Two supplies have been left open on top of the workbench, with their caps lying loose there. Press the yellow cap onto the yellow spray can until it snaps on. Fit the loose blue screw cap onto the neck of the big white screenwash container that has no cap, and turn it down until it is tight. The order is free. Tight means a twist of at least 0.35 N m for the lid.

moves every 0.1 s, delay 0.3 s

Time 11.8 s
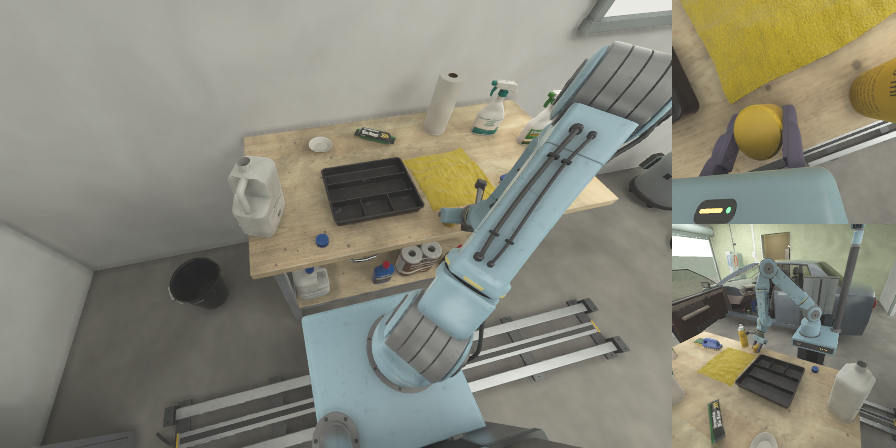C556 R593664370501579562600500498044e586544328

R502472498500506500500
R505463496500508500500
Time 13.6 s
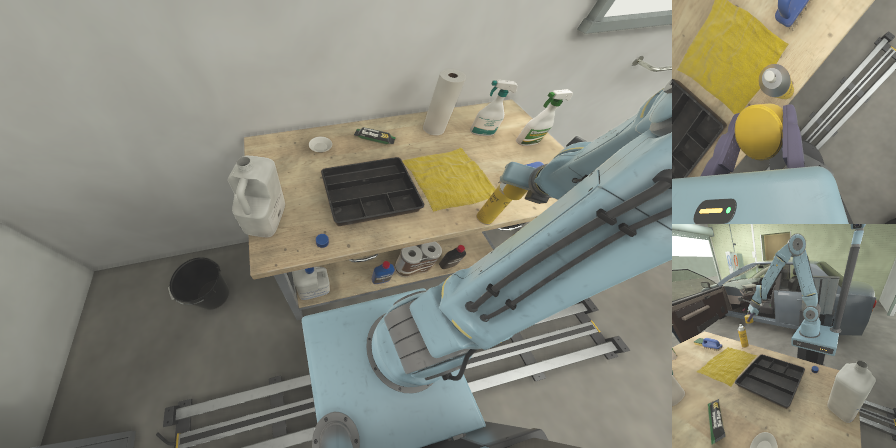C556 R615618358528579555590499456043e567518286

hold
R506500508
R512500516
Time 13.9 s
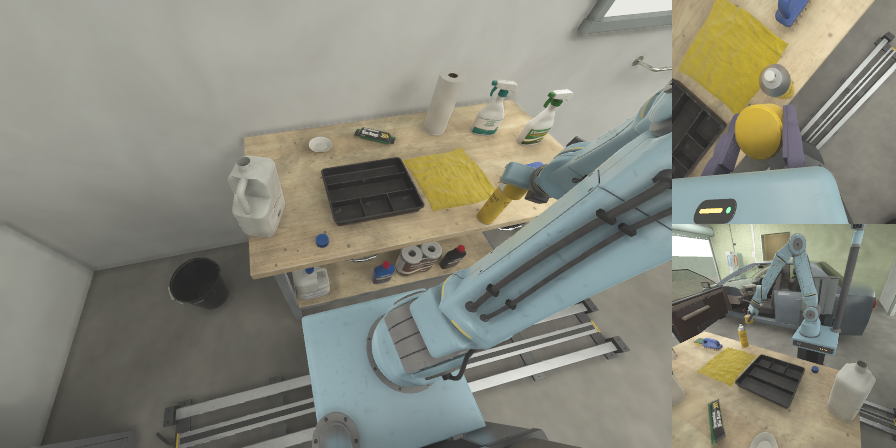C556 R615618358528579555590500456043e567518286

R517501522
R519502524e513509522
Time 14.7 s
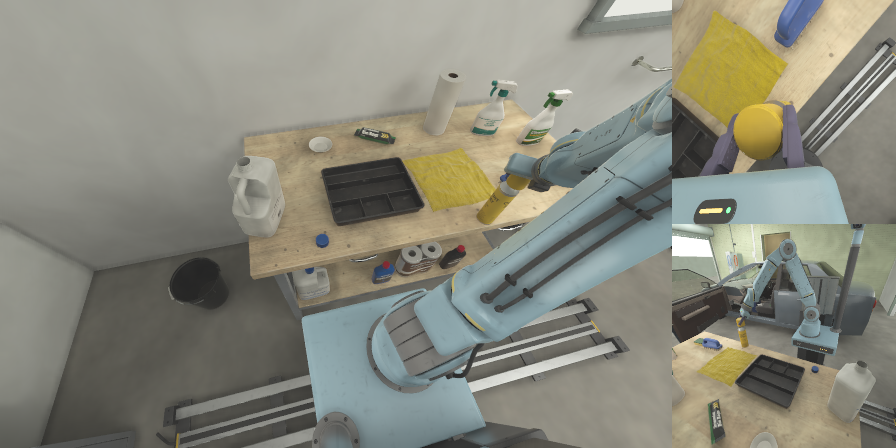C556 R624624370528579555590500455044e586526290

R500507500
R500508500
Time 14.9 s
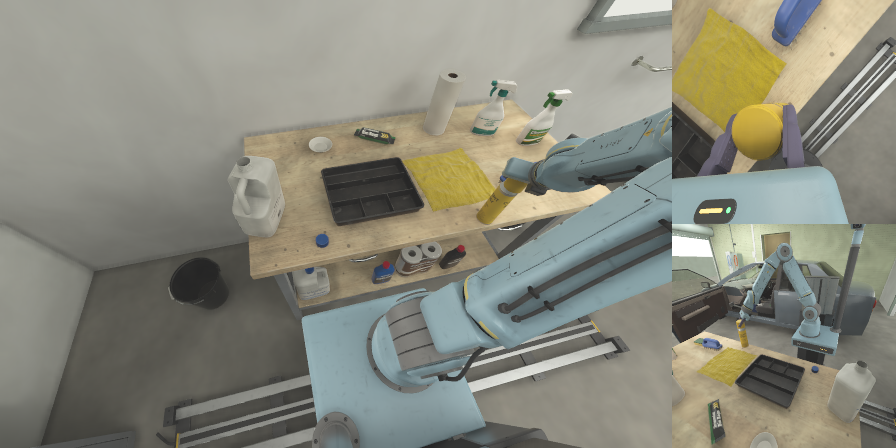C556 R624627370528579555590500455046e592529287

R500508501
hold
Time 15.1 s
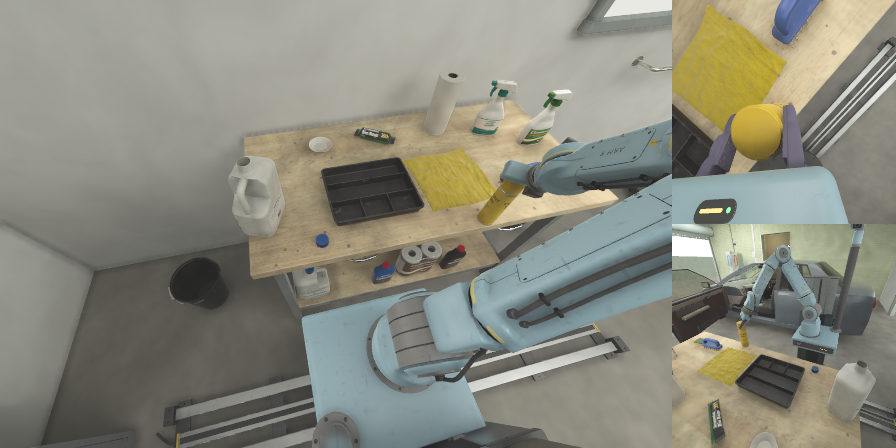C556 R625627370527578556590500456047e593530287

hold
R500505500
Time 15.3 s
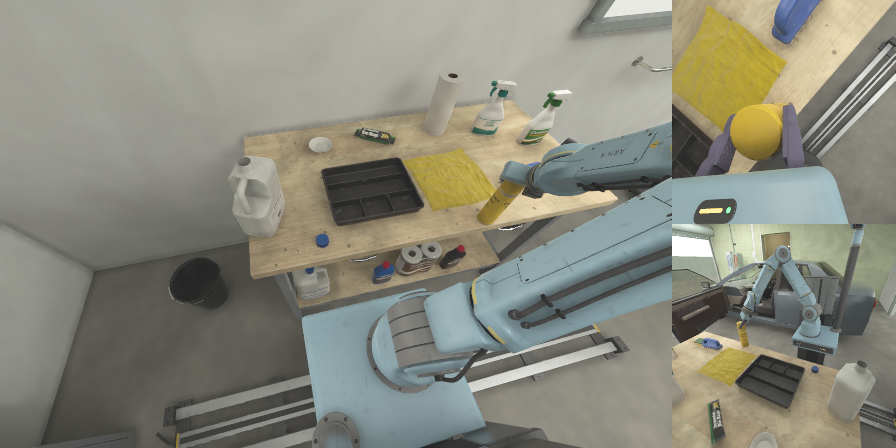C556 R625628370527578556590500456047e594530287

R500502500500500500524
hold
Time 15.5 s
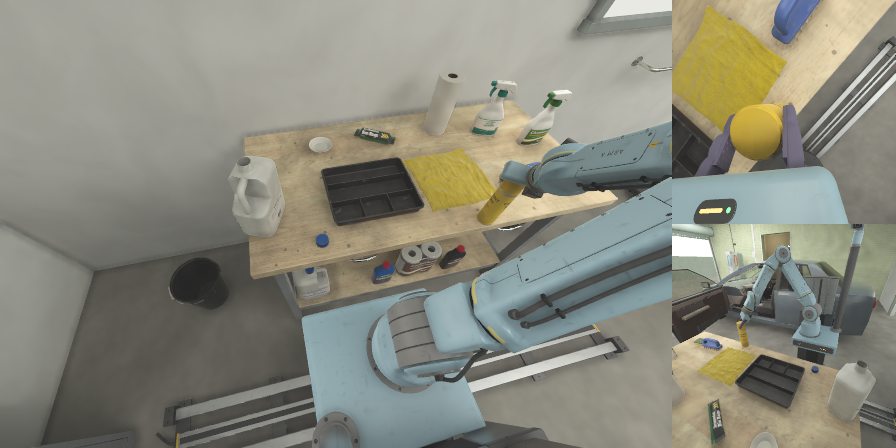C556 R625628370528578556590500455048e594530287

R500501501
hold
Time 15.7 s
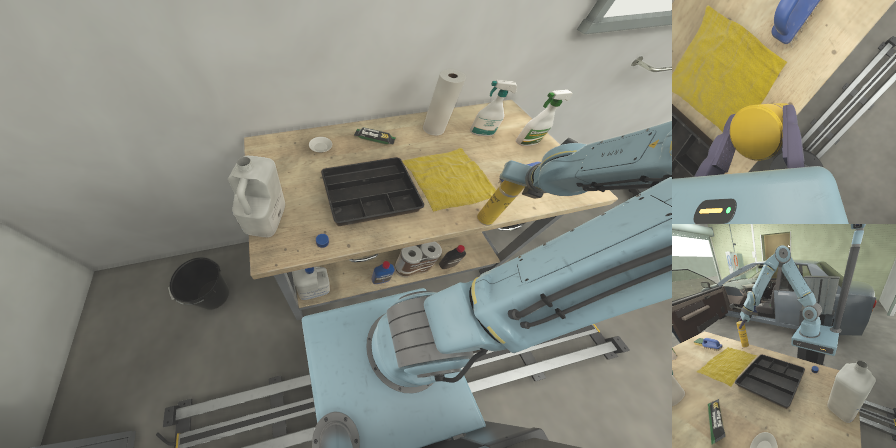C556 R625628370528578556590500455048e593530287

R500499500
hold
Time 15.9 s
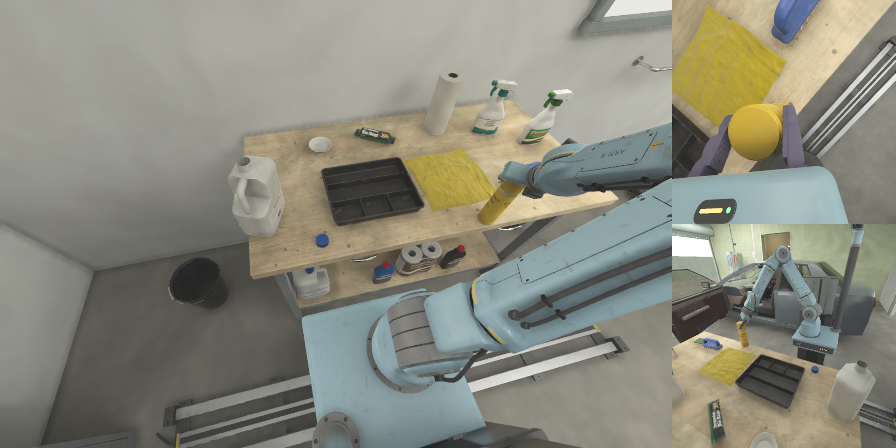C556 R624628370527578556589500455059e594530286

hold
R503498499
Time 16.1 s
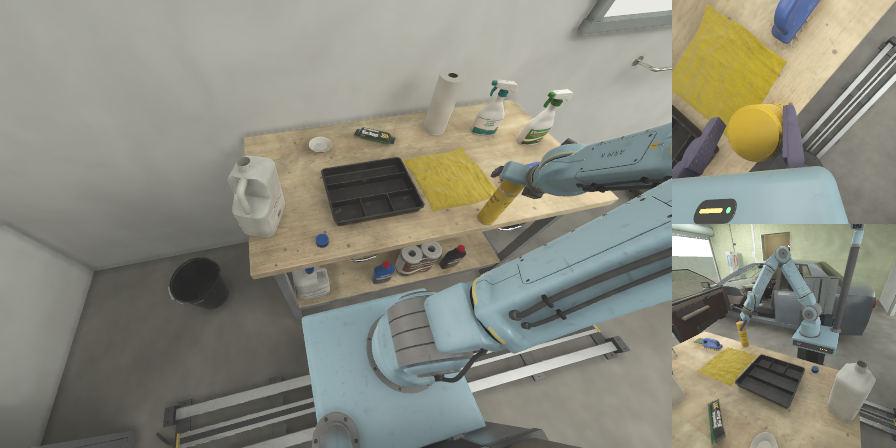C556 R624628370528578556590500455072e594530286

R505497497
R504498498
hold
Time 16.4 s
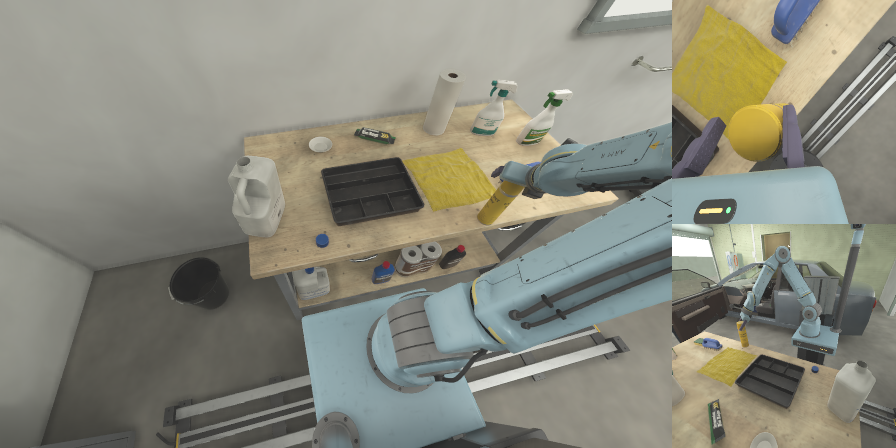C556 R625628370527578556590500455072e593530286

hold
hold
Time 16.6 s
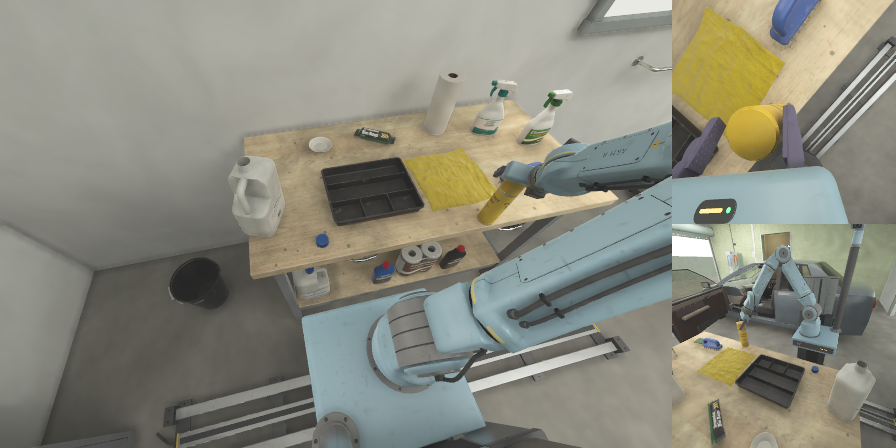C556 R626627369528578556590500455072e593529286

R498493497499500500482
R496485493
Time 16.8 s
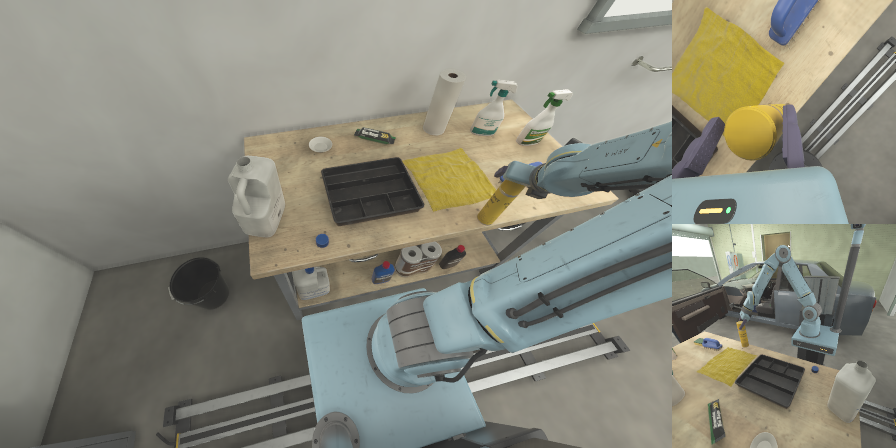C556 R626627369527578556590500455072e593529286

R494481492500498499500
R497482492499497499500
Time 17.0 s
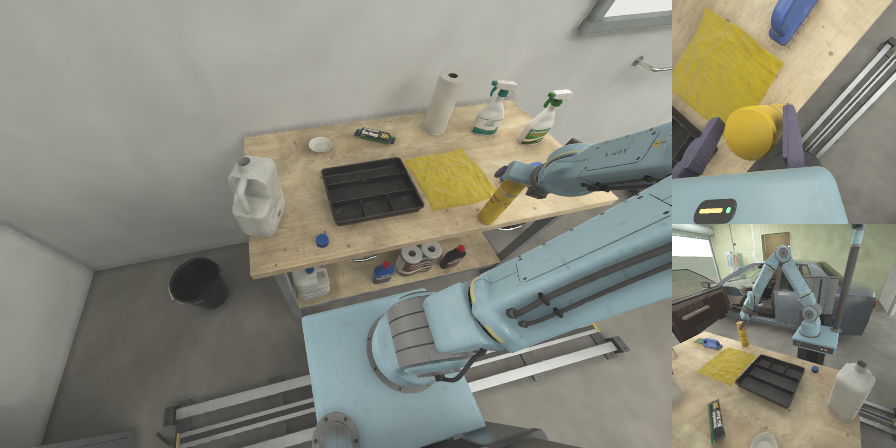C556 R626626369527579555590500455071e589528288

R497482492499497499500
R493480492498495497500
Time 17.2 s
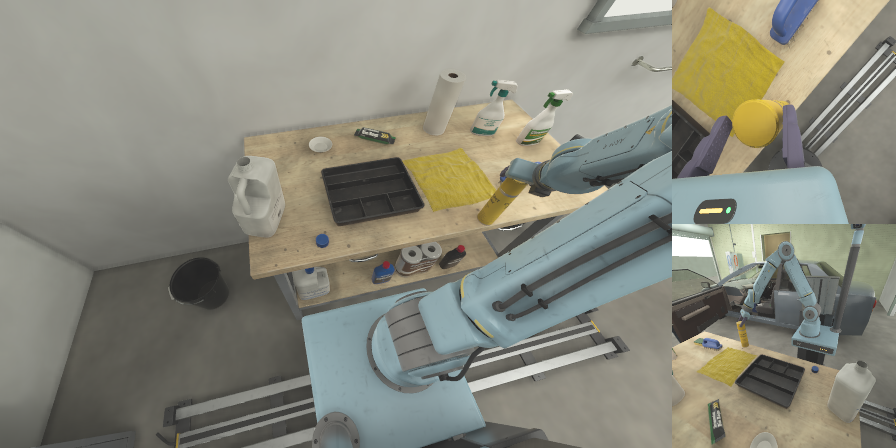C556 R625623367527579555590500456056e585525289

R489479488494484492500
R481477488489472487500
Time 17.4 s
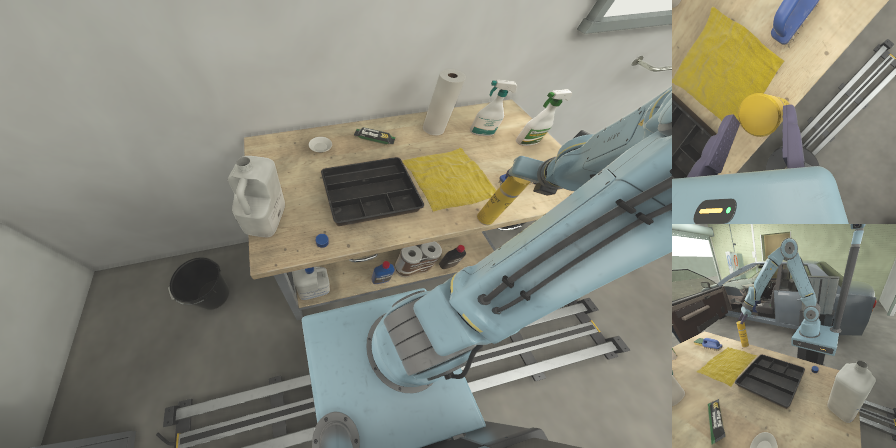C556 R624619366527579555591499458054e577522291

R471482487487466484500
R461489488487461483500
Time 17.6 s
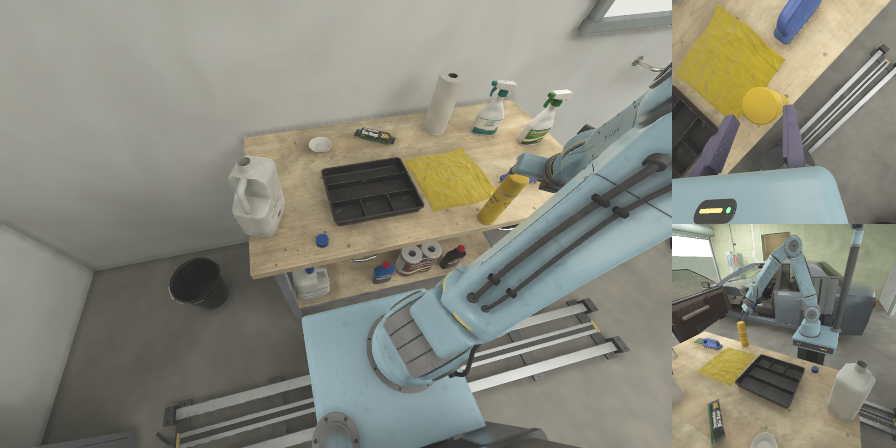C556 R622614364526579555593494464054e570519292

R455496491487458482500
R453500492487457482500
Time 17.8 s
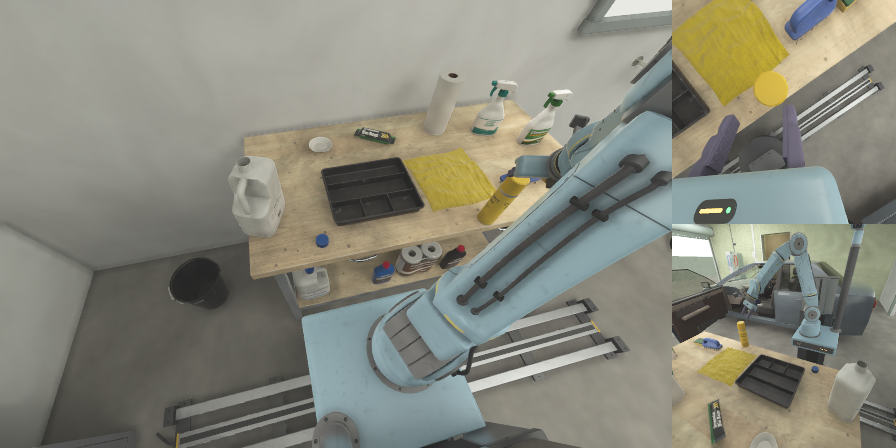C556 R616609360521582553597478496054e560516288

R451503493488456482500
R451504493489456482500
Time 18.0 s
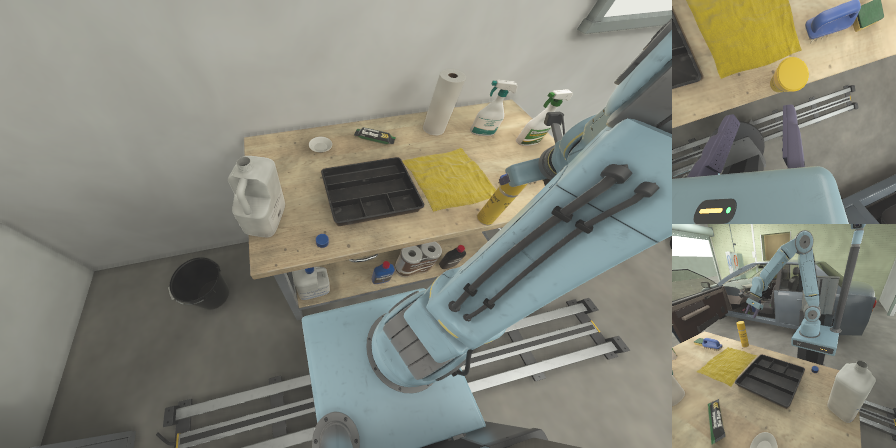C556 R608607358517584552593469520054e557515286

R452505494490455483500
R453506494491455484500
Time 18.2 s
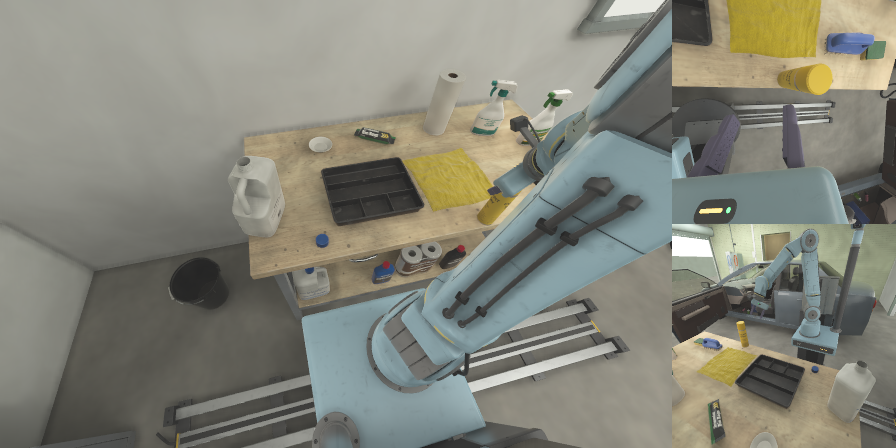C556 R598608356512586549576460551054e551514283

R453508494492456485500
R453508494492456485500
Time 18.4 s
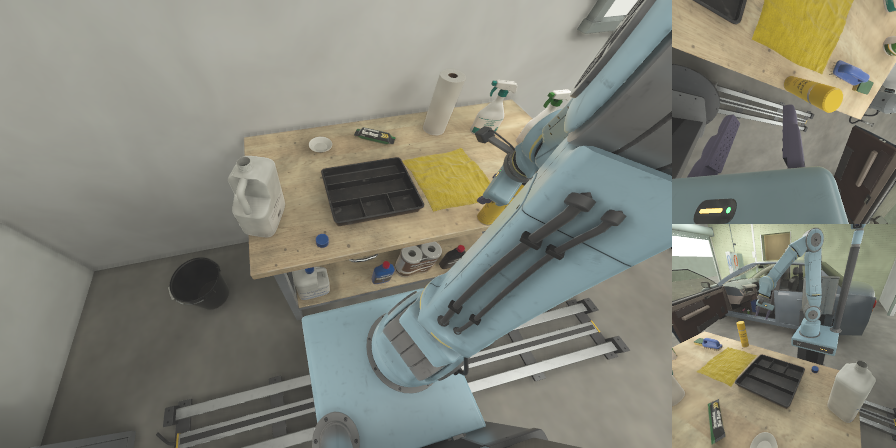C556 R585609354508589545540456581054e543513280

R453509494493454485500
R454509494494454486500
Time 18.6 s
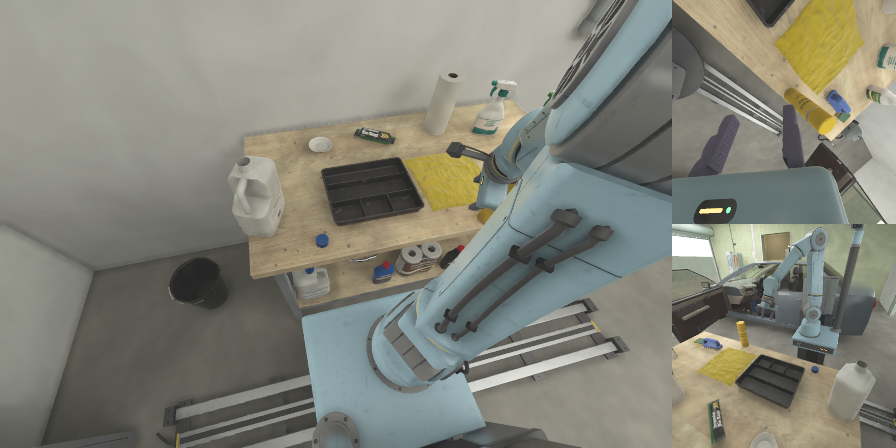C556 R575610352504591541505459591054e539512278

R454510494494454487500
R455511495494455488500
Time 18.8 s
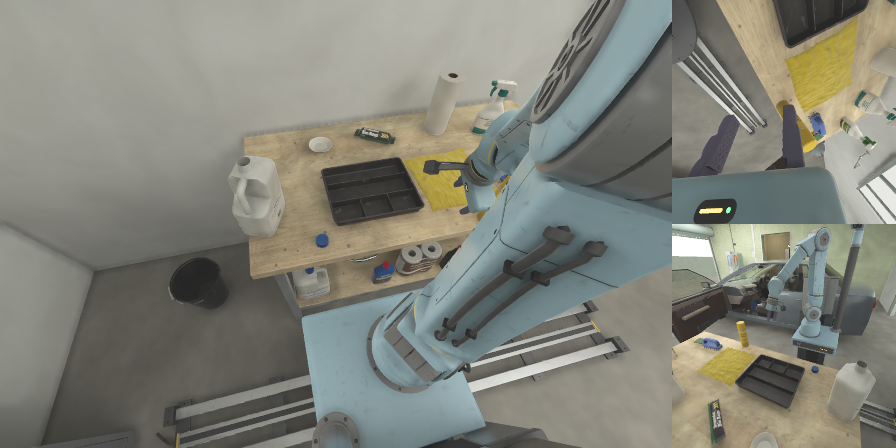C556 R567612351502593538478464590054e538512277

R455512494495454488500
R455512494495453489500
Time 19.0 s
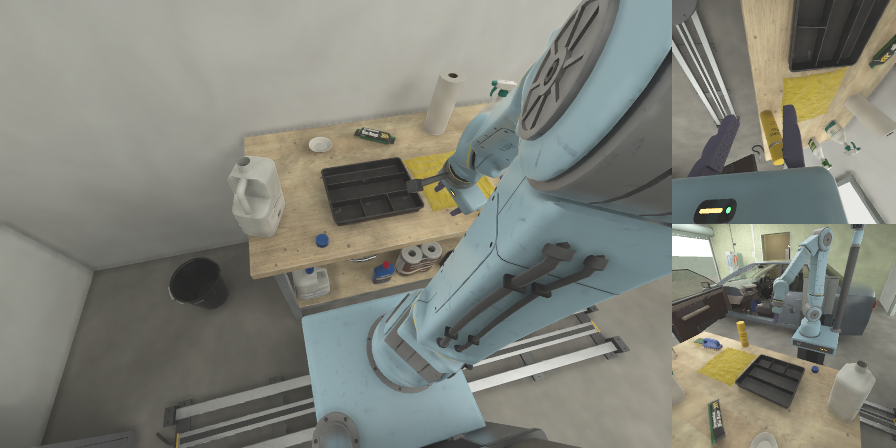C556 R554615349498594533436474572054e535512275

R455513495495453490500
R455515495496452490500
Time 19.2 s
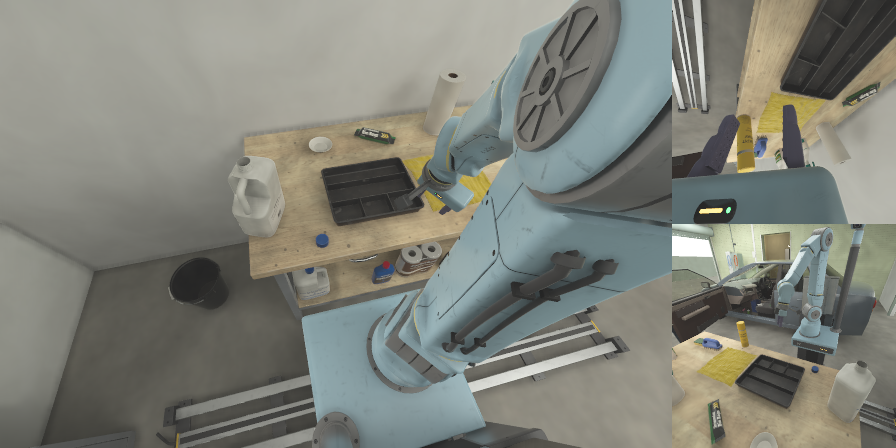C556 R544617348497596528413484546054e535512275

R456515495497454491500
R456516495496453492500
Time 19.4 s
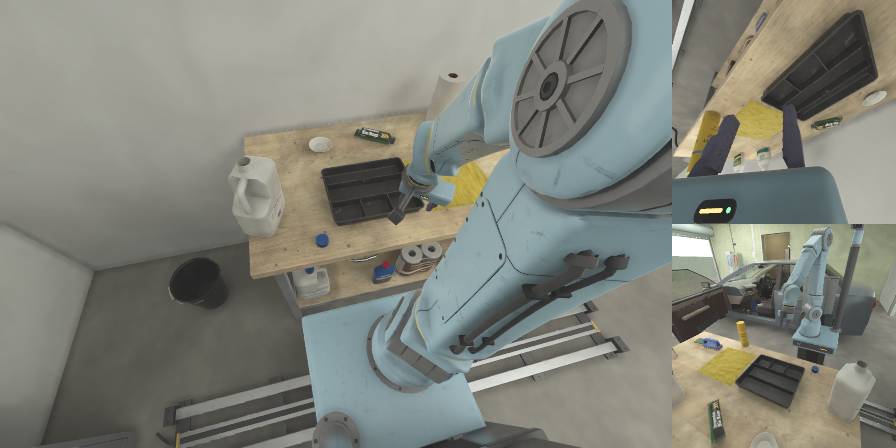C556 R534620347495597523401493512054e535512278

R458518496496453492500
R459519495496453493500e508508541
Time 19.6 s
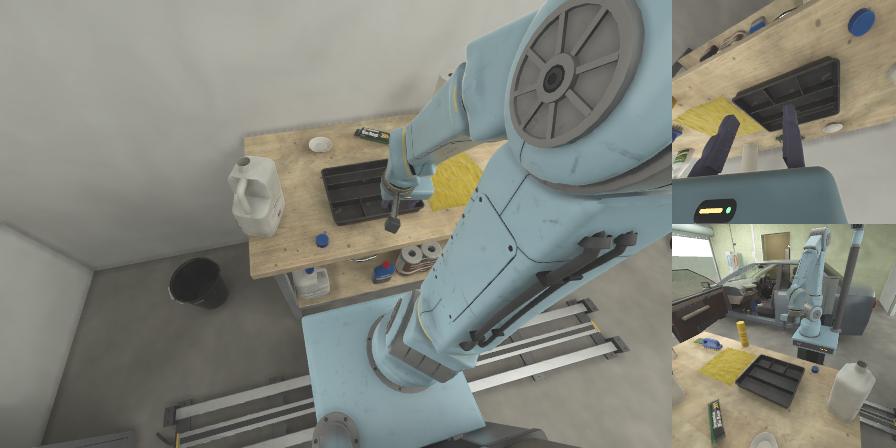C556 R527623345495598520401498484054e536513279

R459521495496452494500
R461524496496453495500
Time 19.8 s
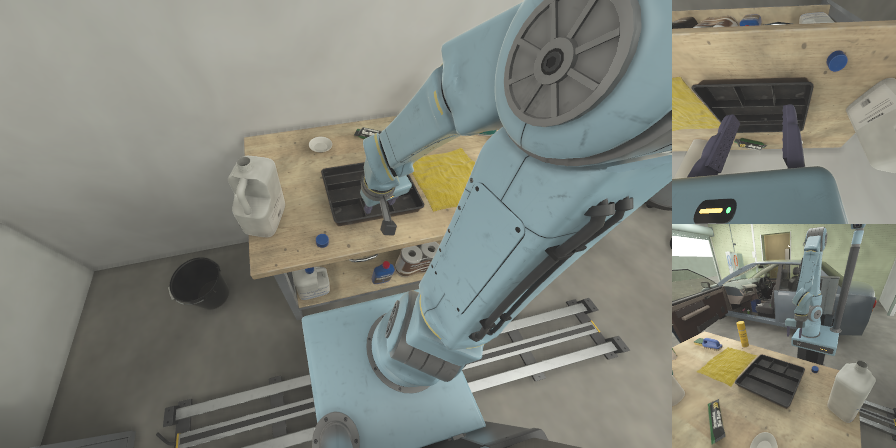C556 R517626344495599515413503450054e537513285

R466525496496457496500
R472526497497461497500
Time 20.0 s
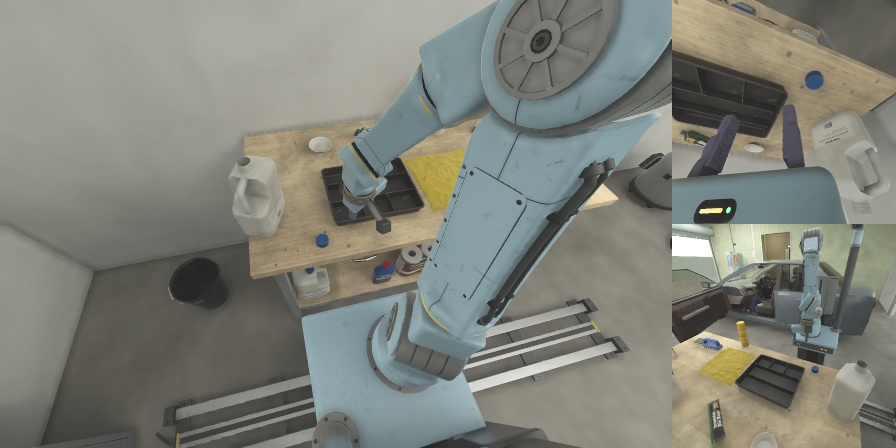C556 R508631343496599510438506422054e539515294

R481524498497468497500
R488520498498475498500
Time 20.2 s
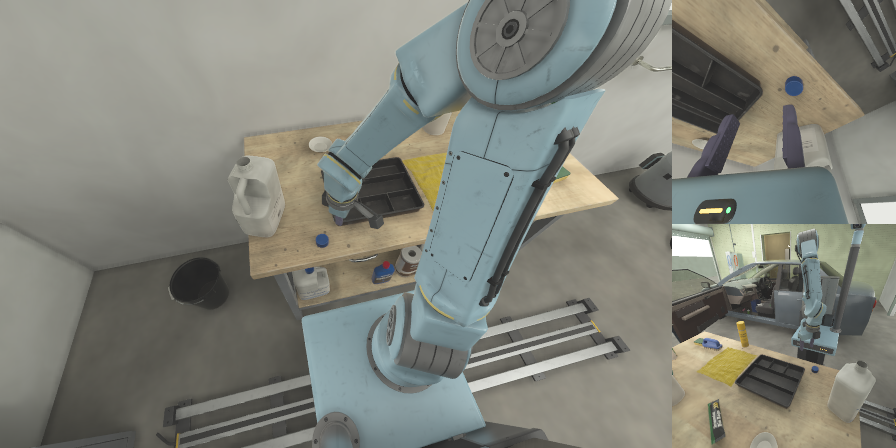C556 R498637342498600505477504403054e537520311

R494516499498481499500
R498511499499488500500
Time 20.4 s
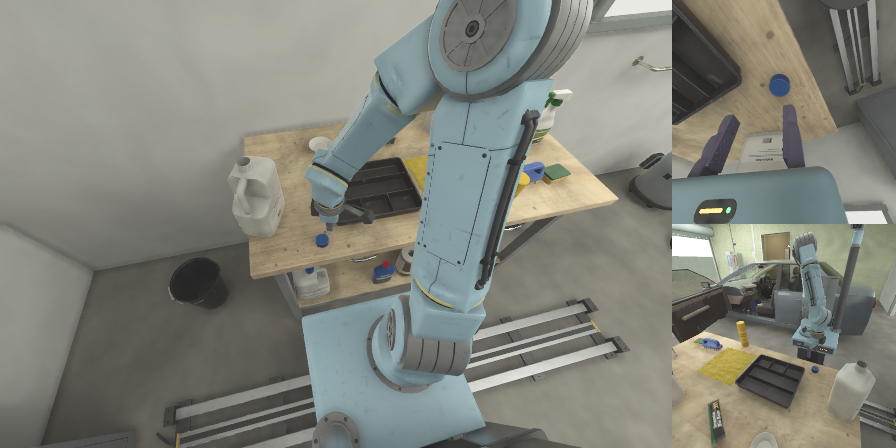C556 R494642341499600503497503400054e536522316

R499506500500494500500
hold
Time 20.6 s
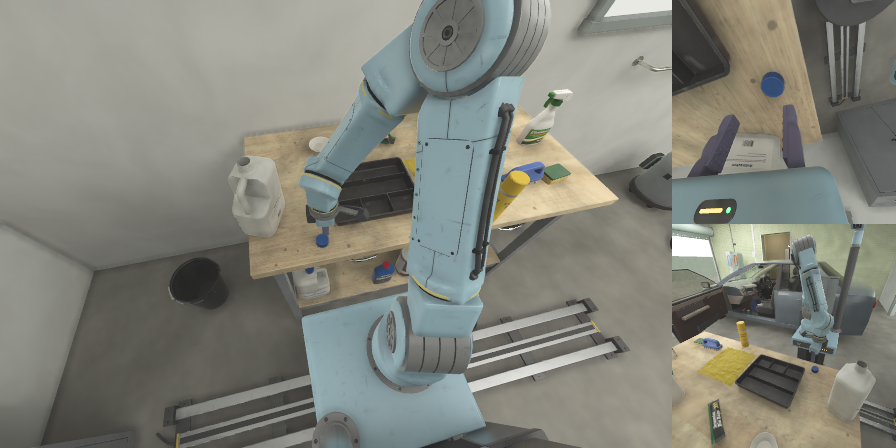C556 R492646341500600501515501401054e533526322

hold
hold
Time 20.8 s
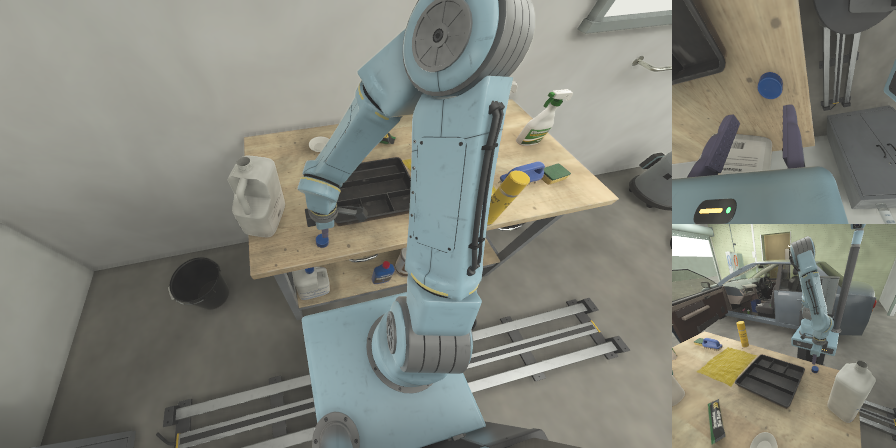C556 R491648341500600500523500403054e532528326

hold
hold
R501500500
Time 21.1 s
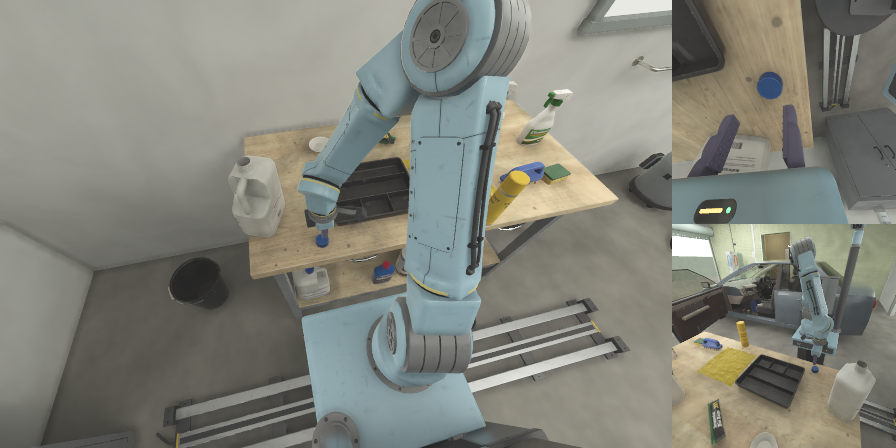C556 R491648341500600500524500403054e532528326

hold
hold
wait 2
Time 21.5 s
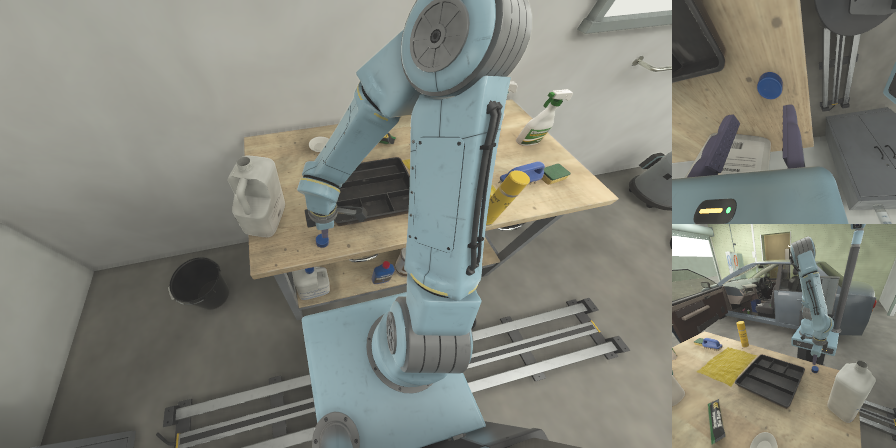C556 R491648341500600500523500403054e532528326

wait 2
R500507500
R501516499
R501523499
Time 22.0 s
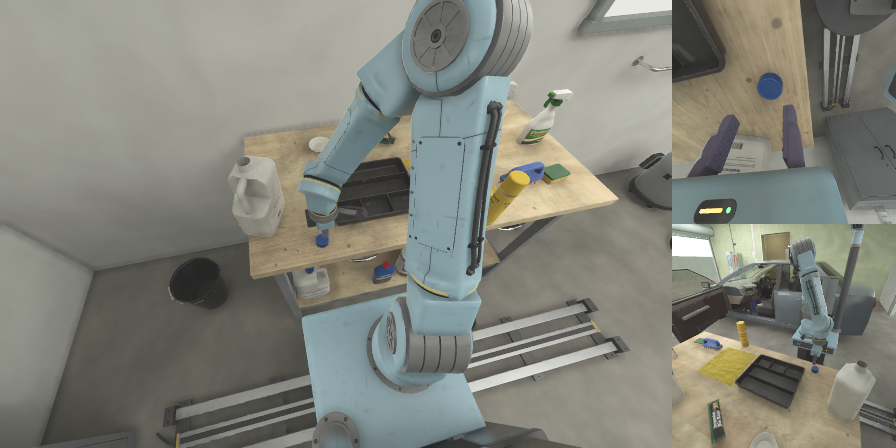C556 R491648341500600500523500403054e532528326

R500527498
R500525499
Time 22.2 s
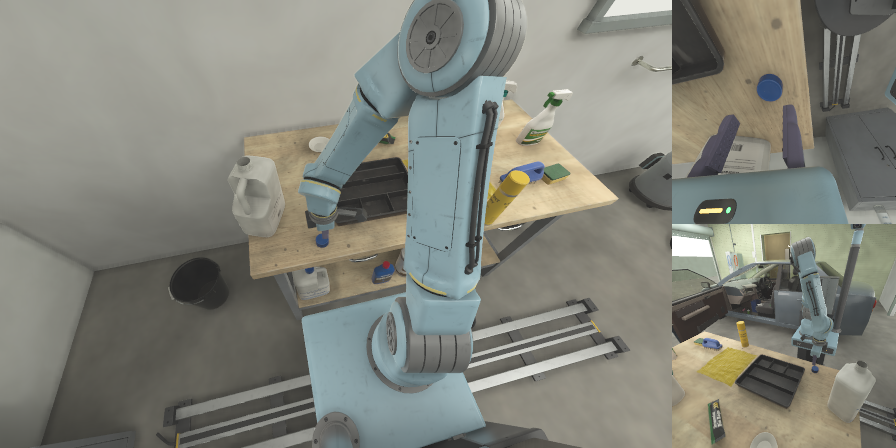C556 R492652341500600500523500403054e530529328

R500520500
R500513500
